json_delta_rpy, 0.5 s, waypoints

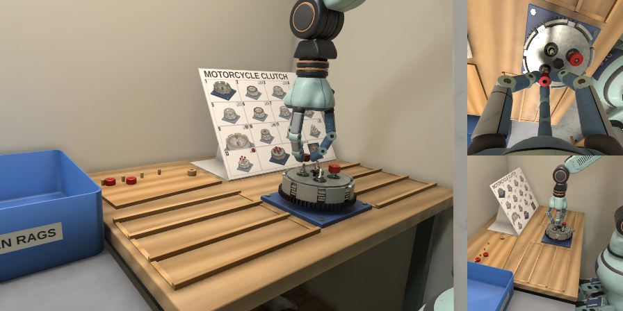R 300 46 106, -1 0 -100, -99 11 1, 16, tips 0 -16 146, 14 8 146, -14 8 146. Base. Camera -197 486 258, 85 -47 -24, -48 -88 4

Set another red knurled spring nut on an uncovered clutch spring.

{"arm": {"position": {"x": -0.2, "y": -1.0, "z": -9.5}, "rotation": {"roll": 0.1, "pitch": 0.2, "yaw": 0.0}, "grip": 0.01, "thumb": {"thumb_x": 0.0, "thumb_y": 8.4, "thumb_z": -3.2}, "index": {"index_x": -9.7, "index_y": -6.3, "index_z": -5.1}, "middle": {"middle_x": 8.5, "middle_y": -6.2, "middle_z": -4.9}}}
